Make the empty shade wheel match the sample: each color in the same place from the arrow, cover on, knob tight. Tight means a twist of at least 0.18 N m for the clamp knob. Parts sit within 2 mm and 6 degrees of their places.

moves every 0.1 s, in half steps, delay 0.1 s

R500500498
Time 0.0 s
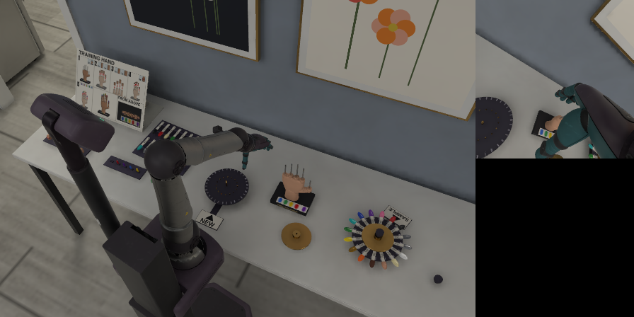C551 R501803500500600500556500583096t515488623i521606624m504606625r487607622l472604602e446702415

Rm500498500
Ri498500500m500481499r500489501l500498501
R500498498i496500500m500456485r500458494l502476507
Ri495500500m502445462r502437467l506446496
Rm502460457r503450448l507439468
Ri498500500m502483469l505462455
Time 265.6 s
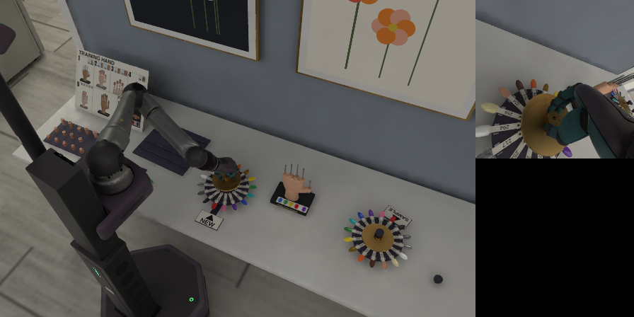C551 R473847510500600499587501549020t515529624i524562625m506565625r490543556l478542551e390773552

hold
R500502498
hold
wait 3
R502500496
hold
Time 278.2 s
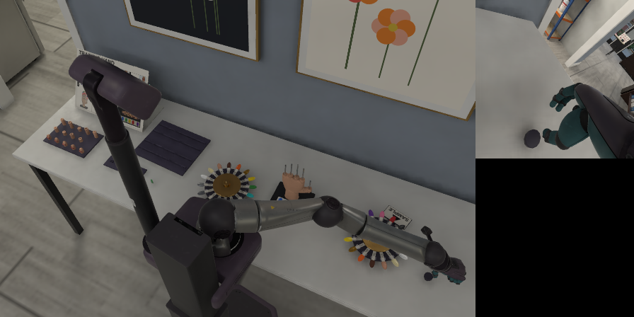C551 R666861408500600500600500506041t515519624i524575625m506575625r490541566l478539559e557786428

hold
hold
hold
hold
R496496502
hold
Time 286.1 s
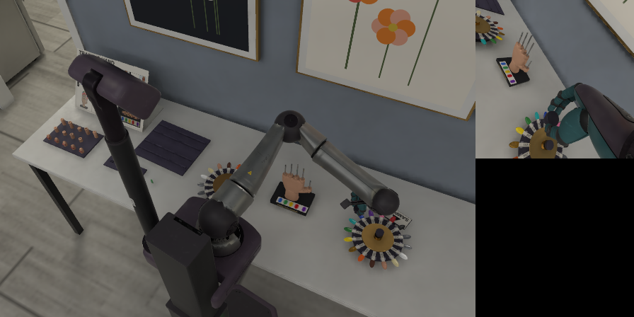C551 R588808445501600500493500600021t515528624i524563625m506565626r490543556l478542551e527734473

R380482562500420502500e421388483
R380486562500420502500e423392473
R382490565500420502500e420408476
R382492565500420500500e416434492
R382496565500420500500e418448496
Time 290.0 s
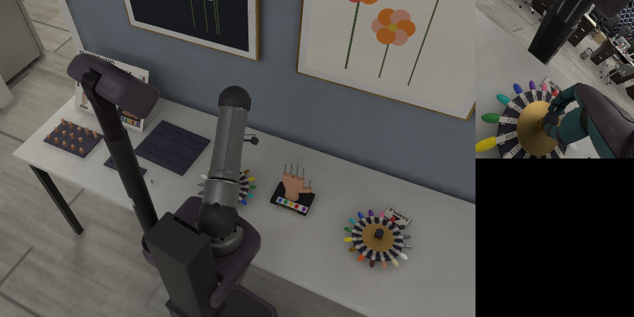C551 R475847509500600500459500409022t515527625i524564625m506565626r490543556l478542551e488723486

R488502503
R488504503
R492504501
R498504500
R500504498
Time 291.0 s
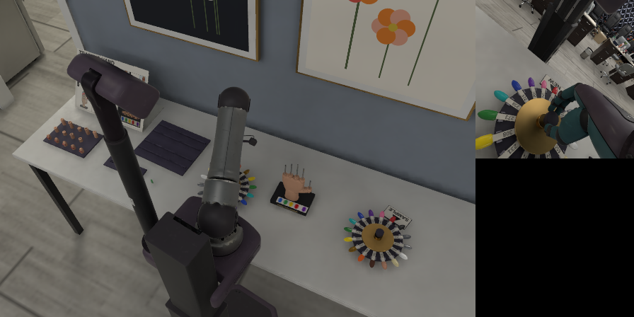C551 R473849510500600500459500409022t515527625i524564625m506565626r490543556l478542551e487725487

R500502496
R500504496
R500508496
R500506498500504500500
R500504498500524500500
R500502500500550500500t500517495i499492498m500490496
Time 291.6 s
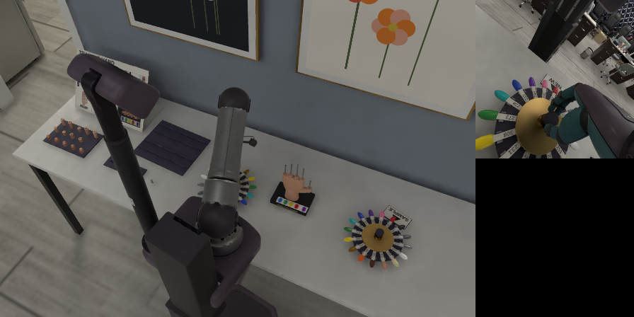C551 R473850510500600500458500409022t515527625i524564625m506565625r490543556l478542551e487725488

R500502500500586500500t500519494m500489495
R500502500500614502500t501522493i499491497m499488495e566480474
R500502500500632502500t501521493
R498502502500638500500
R498500502500640500500
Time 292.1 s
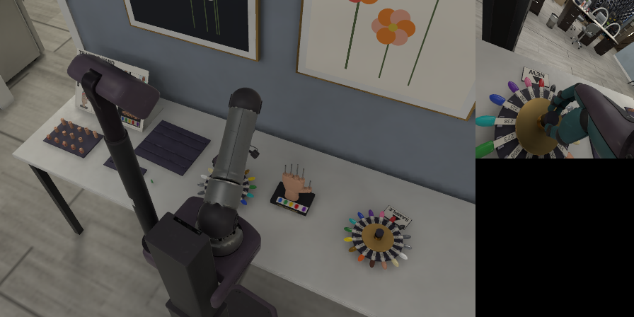C551 R473850510500600500415500447021t515528624i525563625m506565625r490543556l478542551e497723484

R498500504502638500500e591474444
R500500504502624500500
R502502502502606500500
R502502504500592500500t499522493i498492498m500491496e635540429
R500504500500578500500
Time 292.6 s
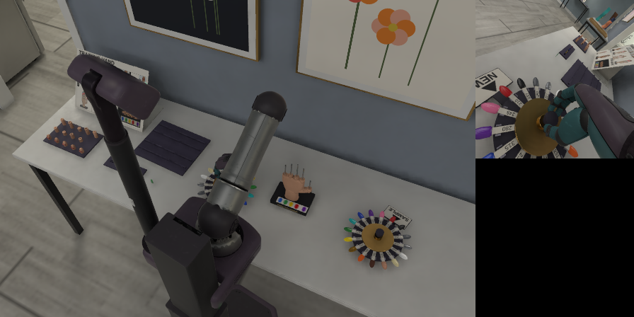C551 R472850510500600500407500536021t516526624i525562625m505563625r490543556l478542551e516718473

R500502498498564500500
R502500498500554500500e680684372
R504500502500552500500
R504500504502552500500e578646423
R504500504502554500500
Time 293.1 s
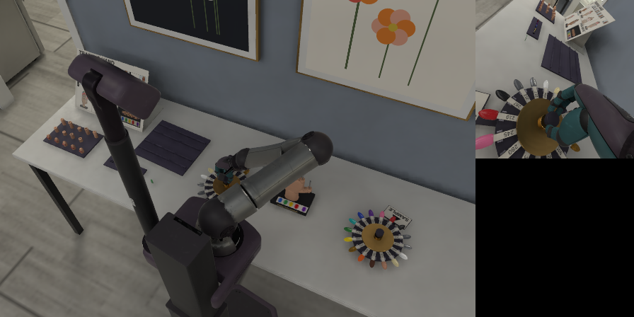C551 R472850510500600499433501574021t513527624i524562625m505564624r490543556l478542551e549743452

R504502504502574500500
R504500504502600500500e509664471
R504500504502624498500e484676502
R505500505502636498500t503523494
R505500505502642498500e428644568
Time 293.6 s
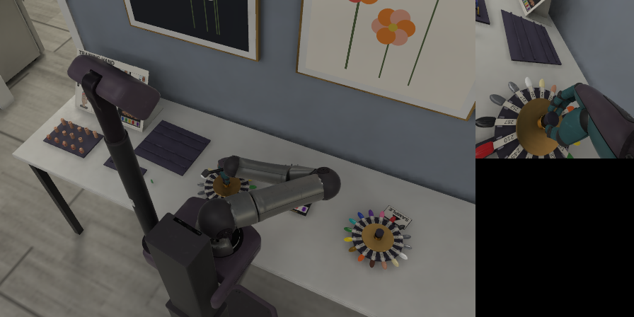C551 R472850510500600499483501599021t513527624i524562625m506563624r490543556l478542551e555773443

R506500503502642498500
R504502500500642498500e399582601
R504504498500642498500t504524493m500492498e400524615
R504502498498642496500e405478620
R504502498498642496500e414438615
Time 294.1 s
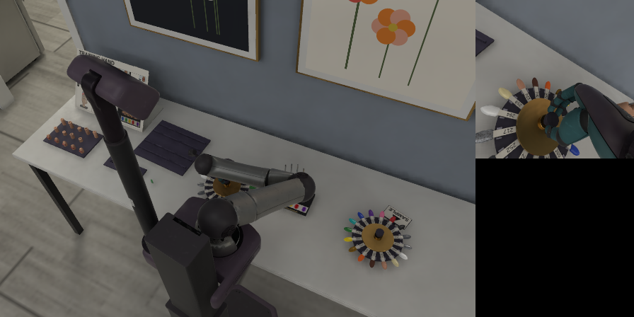C551 R473850510498600500574502567021t513526625i524561625m506563624r490543556l478542551e538795460

R502502498498640496500e426422598
R502502498500640498500e439426575
R502502498500640498500t506524493m500492497e451430557
R502502498498640498500e465426542
R500502498498626500500e476422531
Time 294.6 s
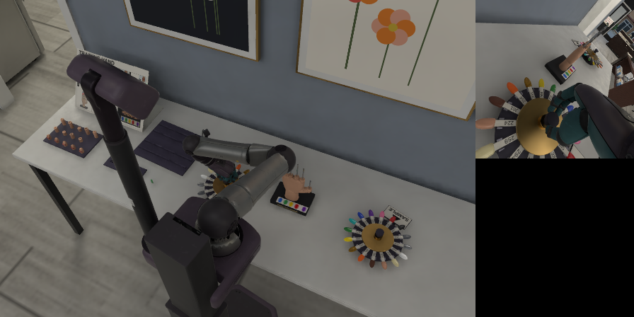C551 R473850510499600500597501475021t512526624i524561625m506563625r490543556l478542551e524781479

R500502498500606500500e485428520
R502502500500570500500t507523493i498492497m500490496e495448509
R502502500500538500500
hold
hold
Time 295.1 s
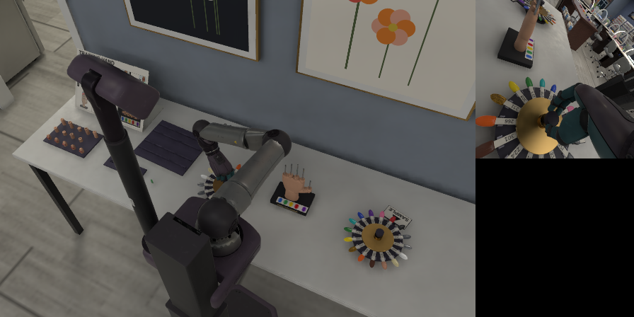C551 R473850510500600500560500420021t514528624i524563625m505564625r490543556l478542551e521768483

hold
Rt504518494m500491496
Rt502508498i499496499m500496499e498492502
Rt500499500i500501500m500501500
Rt500497500i500503500m500503500e496484504
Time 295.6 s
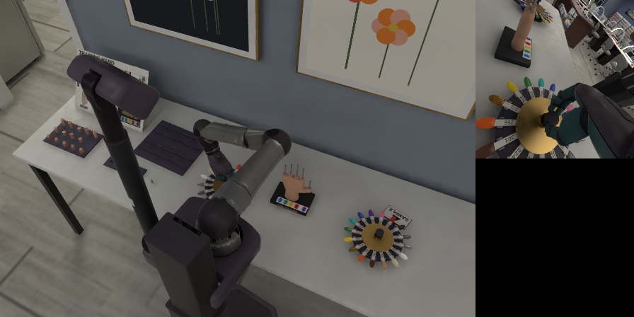C551 R473850510500600500558500419022t514527624i524564625m505565625r490543556l478542551e521768483

R502500498t500496500i500505500m500504500
Rt501492500i500509500m501508500r500498504l501498502
R500498496t501494500m501509500r500499503l501497503
Rm501505500r500498507l500498505
R500500498500498500500t500499500m501501500r500499504
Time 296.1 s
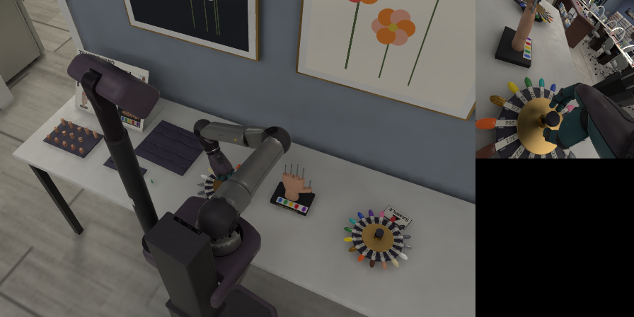C551 R473850510500600500558500419040t515520624i524574625m506575625r490542559l479539554e520766484

R500498498500480500500i499500500r500500504l500500503e485470510
R498498498500456500500m500499500r500500502e468444518
R498498496502420500500r500500502l501500502
R498498496500392500500r500500502
R500498496500372500500r500500502l501500502
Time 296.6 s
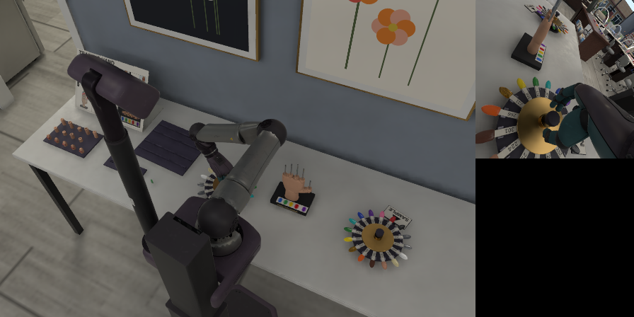C551 R473850510500600500579500439040t515519624i523574625m506574625r490541564l479539558e517759486

R500498498500364500500r500499501l500500501
R500498498500362500500r500499501l500500501e505444489
R498498498500362500500
R498498496502362500500
R498496496502362500500e537436462
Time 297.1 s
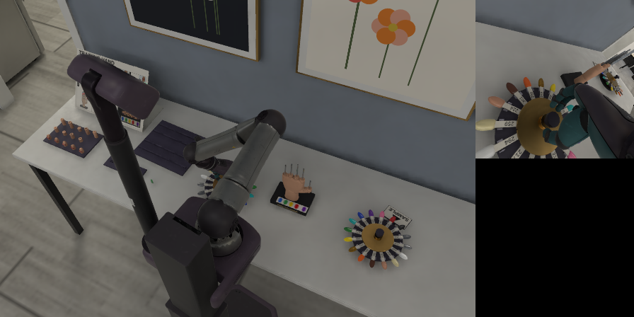C551 R473851511500600499595501531040t515519624i523574625m506574625r490540566l479539560e516747485

R498496496502362500500
R500498496502362500500
R500498496502362500500e560440433
R501498494502362500500
R501498494502362500500e561456425
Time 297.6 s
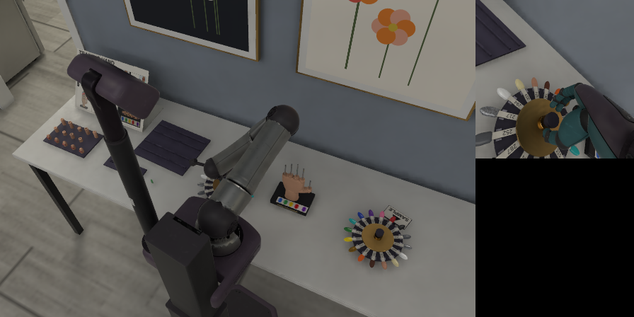C551 R473850511500600500525500597040t515519624i523574625m506574625r490540566l479539560e524733475

R501498494500362502500
R502498496500362502500
R504498496500362502500
R506498497500362500500
R508500497500362500500e533544490
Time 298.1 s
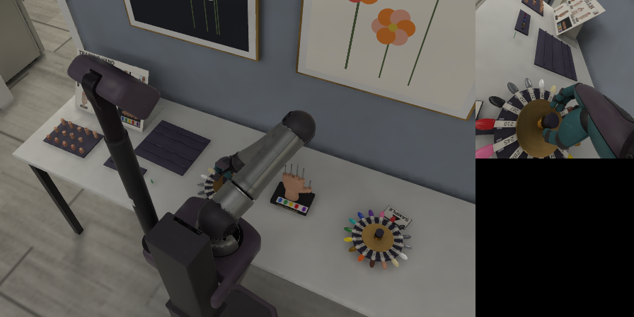C551 R472850510500600500432500574040t515519624i523574625m506574625r490540566l479539560e534727463

R508498499500362500500e514550514
R506498501500362502500e494552536
R502498502500364502500
R502498502498364502500
R502498502498364502500
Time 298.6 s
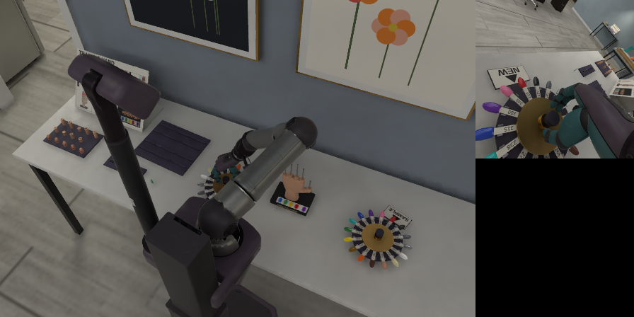C551 R473850510501600501402501483040t515519624i523574625m506574625r490540566l479539560e537736465

R500498502498364500500
R500498502498378500500
R500496502498400500500
R500498502498434500500
hold
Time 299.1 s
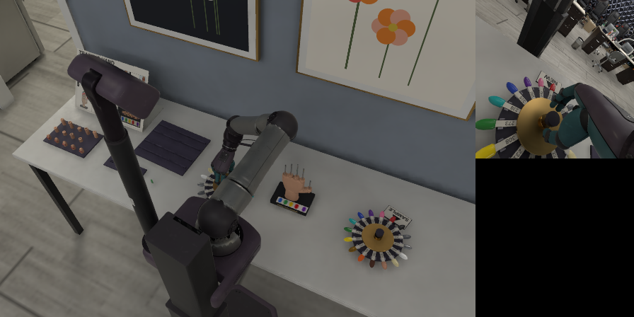C551 R473850510500600500450500413040t515519624i523574625m506574625r490540566l479539560e524743479

R498498500
hold
hold
hold
hold
hold
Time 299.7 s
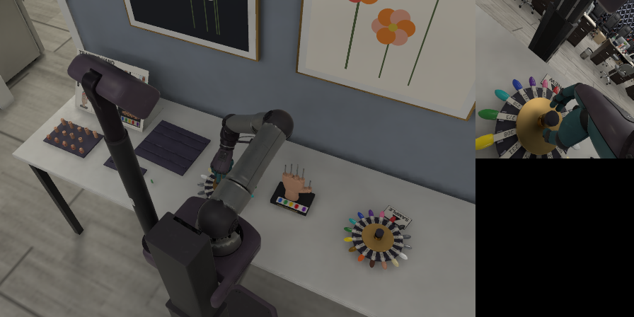C551 R473850510500600500459500409040t515519624i523574625m506574625r490540566l479539560e521744481

R498500498
hold
hold
R500498498
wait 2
Rt500505500i500496500m500495500
hold
Ri500496500m500495500
Rt500504500i500496500m500495500
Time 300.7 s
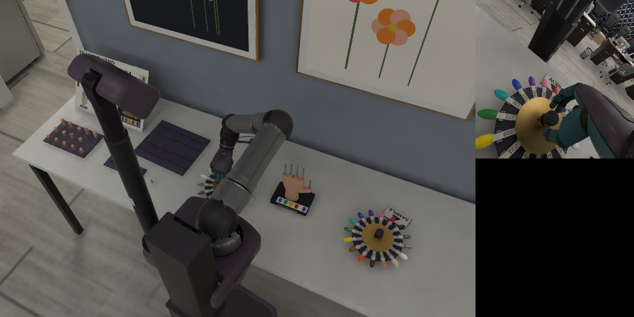C551 R473850510500600500458500409033t515522624i523571625m506571625r490540566l479539560e521744481

Rt500504500i500496500m500495500
Rt500504500i500496500m500495500
Rt500504500i500496500m501500500
Rt500499500i500498500
Rt501509498i500497499m500495498r500500499l500500499
Rt502519494i499492497m499489496r500500497l500500497
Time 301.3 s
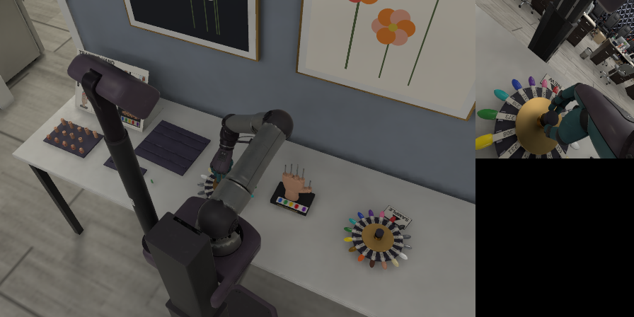C551 R473850510500600500458500409026t515526625i524566626m507567626r490540566l479539560e521744481

Rt502520494m499489496l501500497
Rt502520494i499491498m499489496r500500497
R500498498500508500500t501519494r500500497l501501497
R500498498500530500500
R500498498500562500500r500500497
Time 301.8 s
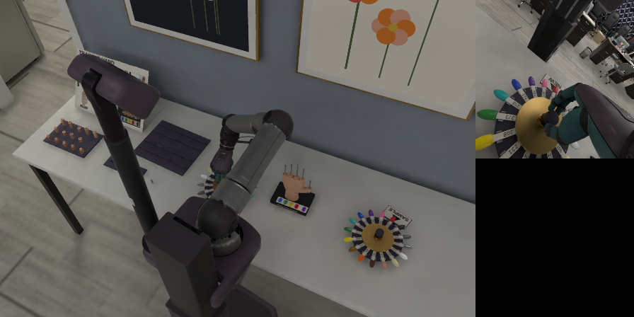C551 R473850510500600500456500410022t515528624i524565625m506565625r490540562l479539555e521744481

R500498496502596500500r500500497l500500498
R500498496502620500500
R498498498502632500500r500501497l500501498
R498500498500636500500t502522493i498490497m500488496
R498498498500638502500t503525491i498489496m500487495l500501499
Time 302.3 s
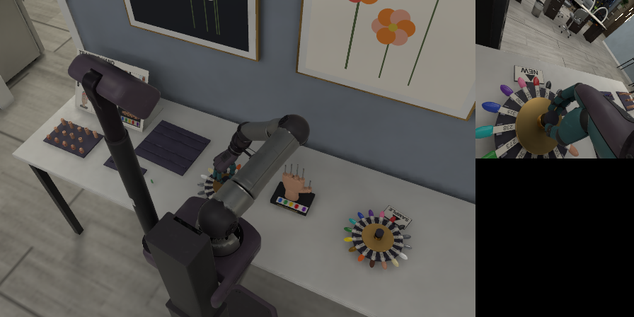C551 R473850510501600500407501462022t515528624i524564625m506565625r490541558l479540552e532740472

R498498500500638502500t502520494i498492497m500491496r499501499l500501499
R498500500502640502500t503523493i498491497m499490496
R498498500502638500500t503526491i498490497m499488495r500501499
R498498500502638500500t503529490i498489497m499488495r500502499
R498500502500638500500e467476524
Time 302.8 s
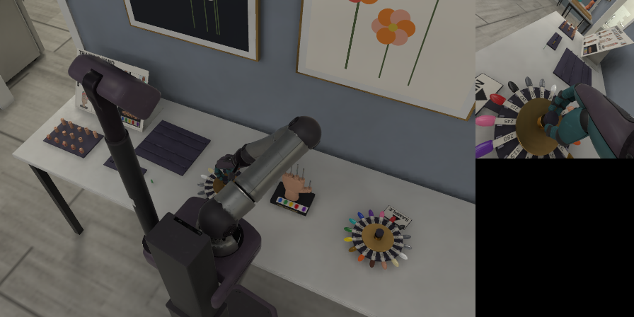C551 R473850510500600499418500558022t515527624i523564625m506564625r490542556l478542551e538730461

R498500502500638500500t503529489
R500500502500638498500e455518557
R500500500500638496500
R500500500500638496500e445550574
R500500500500638496500
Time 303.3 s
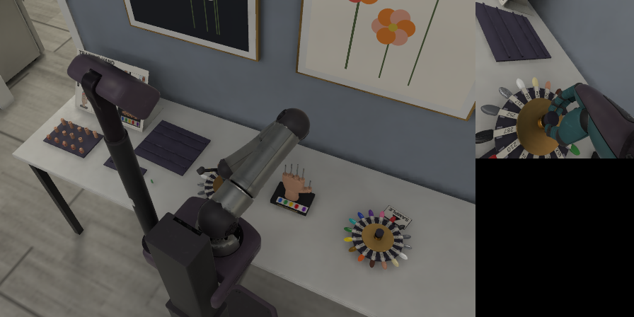C551 R473850510499600500505500600021t514527624i523563625m505563625r490543556l478542551e531730468

R500500500500638498500
R500500500498638498500e440570563
R500500500498638498500
R500500500498638498500
R500500500498638498500e468572532
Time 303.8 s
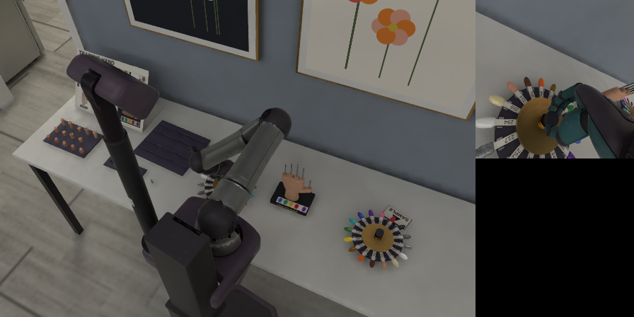C551 R473850510499600500586500551021t515527624i523563625m505563625r490543556l478542551e519742482

R500500500498640500500
R500500500500640500500
R500500500500640500500
R500502500500632500500e510558499
R500500500500614500500
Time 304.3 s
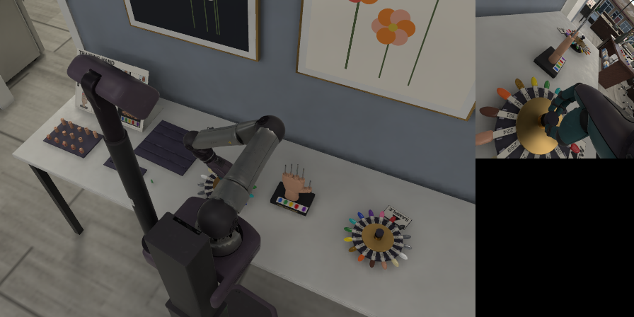C551 R473850510500600500589500455021t514527624i523563625m505564625r490543556l478542551e515755486

R500500500500586502500
R500500500500550502500
hold
hold
hold
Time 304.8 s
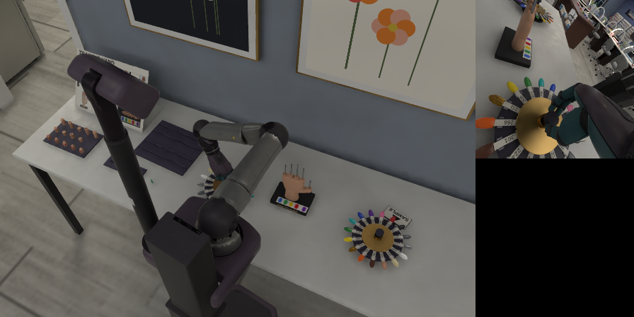C551 R473850510500600500559500419021t514528624i523564625m505564625r490543556l478542551e518761485

Rt504525492i499490497m500490496
Rt502511498i500496499m500496499
Rt500499500i500501500m500501500
Rt500497500i499503500m500503500
Rt500496500i499505500m500505500
Rt501492500i500510500m500509500r500498504l500500502
Rt501494500i501508500m501508500r500499503l500499503
Rt501497500i501504500m501504500r500498507l501497504
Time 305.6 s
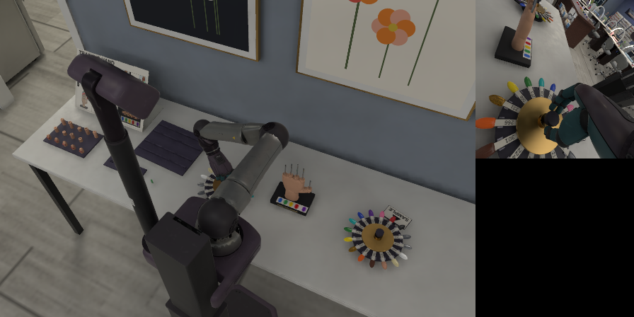C551 R473851510500600500558500419033t514522625i523570625m505570625r490543557l478542551e518762485

R500498498r500500504l501498505
R500498498500482500500r500500504l500500503
R500500498500456500500r500500502l500500503
R500500498500420500500r500500502
R500500498500390500500
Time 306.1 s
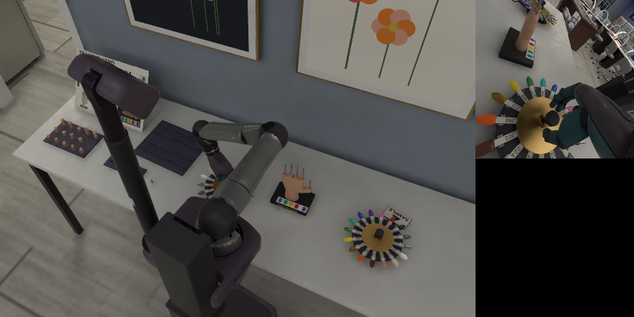C551 R473851510500600500565500424040t515519625i524574625m506574625r490541564l478540557e518761485

R498498498502372500500r500499501l500500501e485456504
R500498498502364500500r500499501
R498498498502362500500
R500498498500362498500r500500501e516438482
R498496496500362498500
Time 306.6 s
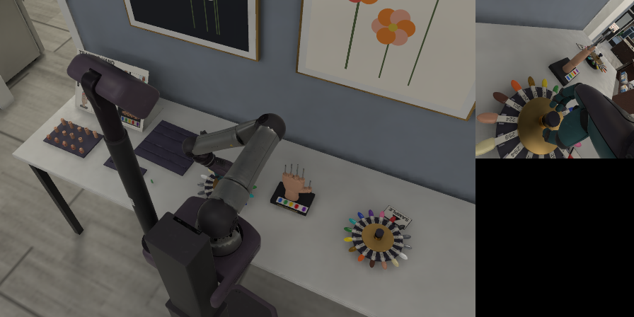C551 R473851511499600500600501501040t515519625i524574625m506574625r490540565l478539559e516751486

R498496496500362498500
R498496496502362500500e548434451
R498498496502362502500
R499498494500362502500e563440431
R499498494500362500500
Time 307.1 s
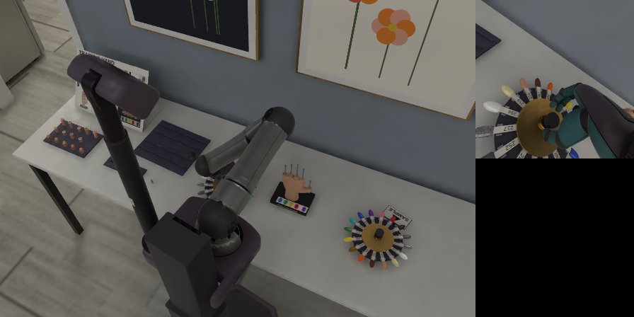C551 R473851511500600500553500585040t515519625i524574625m506574625r490540566l478539559e523737478

R501498494502362500500
R500498496502362502500
R502498496500362502500
R504498496500362502500
R509498495500362500500
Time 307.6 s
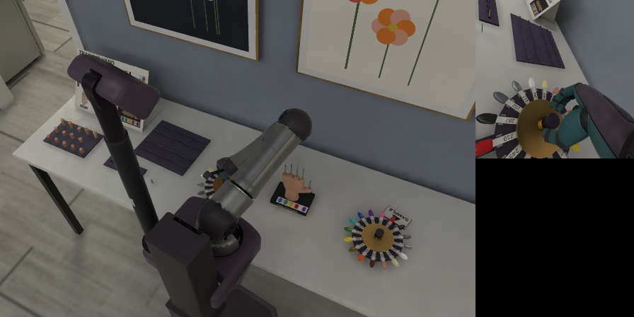C551 R472851510500600500457500590040t515519625i524574625m506574625r490540566l478539559e532727465

R508498497500362502500e536544486
R508500499500362500500
R506498501500362502500
R502498500500362502500
R502498500498364502500
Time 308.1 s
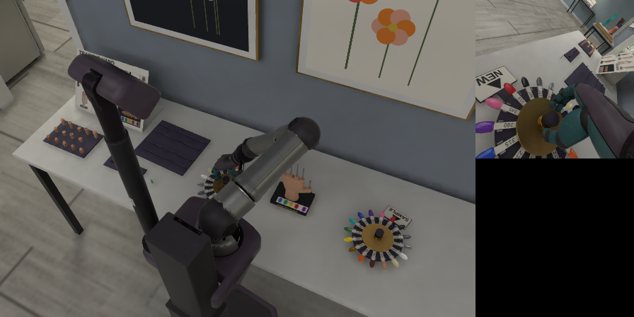C551 R473851510501600501401501512040t515519625i524574625m506574625r490540566l478539559e538734463

R502498502498364500500
R500498502498364500500
R500496504498378500500
R498496502498400500500
R498496502498434500500
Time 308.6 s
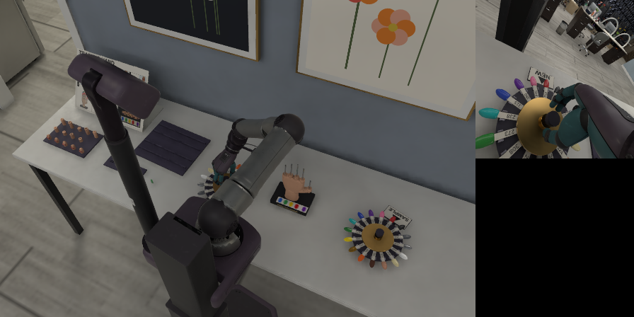C551 R473851509500600501434500425040t515519625i524574625m506574625r490540566l478539559e527743477

R498498500
hold
hold
hold
Rt500506500i500495500m500495500
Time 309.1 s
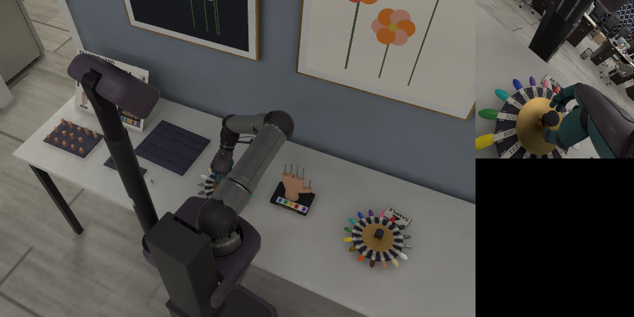C551 R473851510500600500459500409040t515519625i524574625m506574625r490540566l478539559e521744481

hold
Rt500505500i500495500m500495500
Rt500505500i500495500m500495500
Rt500504500i500495500m500495500
Rt500505500i500495500m500495500
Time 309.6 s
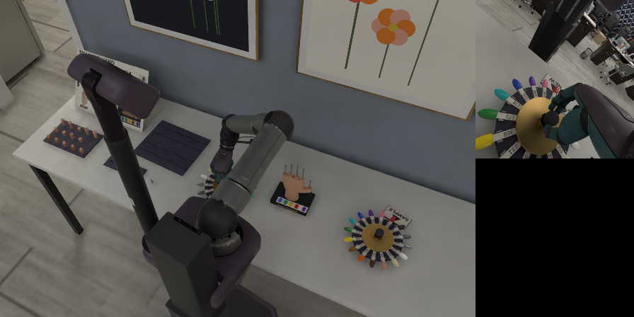C551 R473851510500600500459500409026t515526625i524567625m506567625r490540566l478539559e521744481

Rt500503499i500499499m500498499
Rt501514496i499494498m500494497r500500498l501500499
Rt502524492i498489497m499489495r500500497l501500497
Rt503528489i498487496m499487494
R500498498500508500500t503527490r500500497l501500497
R500498498500532500500t503527490i498487496m500486495r500500497
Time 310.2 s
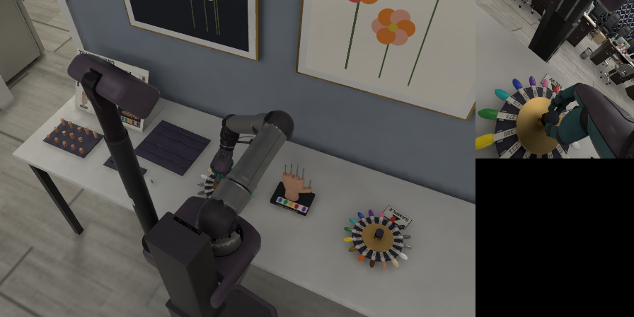C551 R473851510500600500459500409021t515529624i524565625m506565625r490540563l479539557e521745481

R500498496502562500500l500500498
R500498496502596500500r500500497l500500498
R498498498502618500500
R498498498500632500500r500501497l500501498
R498498498500638500500
